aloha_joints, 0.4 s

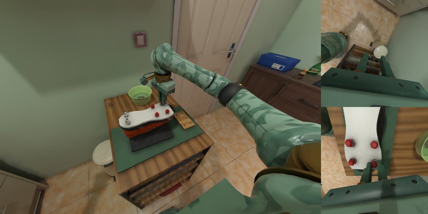R joints 78 38 -55 96 135 -147 -174, 518 -228 212, 0 0 -100, 98 22 0, 16. L joints 94 71 -71 104 130 -125 -4, 475 414 262, 13 5 -99, 97 18 14, 34. Torso joints 311. Base. Head -26 43. Camera 151 -37 553, 66 -33 -68, -44 -90 0
[1.644, 1.240, -1.237, 1.810, 2.264, -2.187, -0.071, 0.31, 1.363, 0.665, -0.966, 1.667, 2.350, -2.566, -3.030, 0.14, 0.311, 0.000, 0.000, 0.000, -0.458, 0.744]

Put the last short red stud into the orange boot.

[1.647, 1.239, -1.237, 1.808, 2.267, -2.191, -0.070, 0.31, 1.417, 0.687, -1.048, 1.662, 2.315, -2.463, -2.668, 0.00, 0.310, 0.000, 0.000, 0.000, -0.458, 0.744]
